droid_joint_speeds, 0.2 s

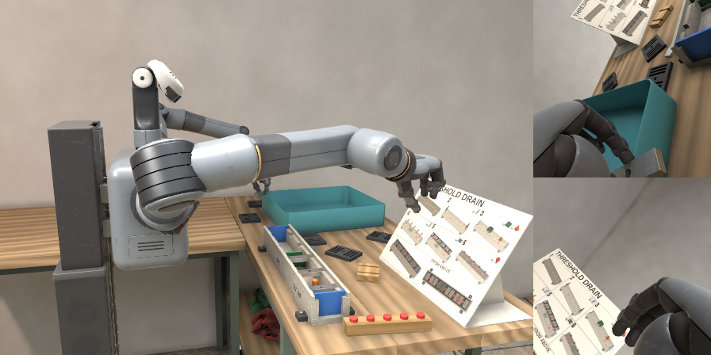R joints 52 116 -41 117 123 -24 -7, 588 -343 329, 45 22 -87, 79 37 50, 31, tips 17 23 124, 26 71 124, 6 70 124, -13 40 66. L joints 37 121 -55 98 153 -44 -74, 475 544 139, 18 11 -98, -74 67 -6, 6, tips 16 -31 124, 25 -62 125, 6 -45 64, -14 -42 56. Torso joints 586. Base. Camera 56 -1111 565, 25 94 -21, 97 -25 0

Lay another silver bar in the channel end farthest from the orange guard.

[0.00, 0.01, -0.01, 0.00, 0.02, 0.00, -0.02, 0.68, 0.000, 0.000, 0.000, 0.000, 0.000, 0.000, 0.000, 0.000, 0.000, 0.000, 0.000, 0.000, 0.10, 0.06, 0.16, 0.65, -0.09, 0.05, -0.05, 1.00, 0.000, 0.000, 0.000, 0.000, 0.000, 0.000, 0.000, 0.000, 0.000, 0.000, 0.000, 0.000, 0.000, 0.000, 0.000, 0.00]
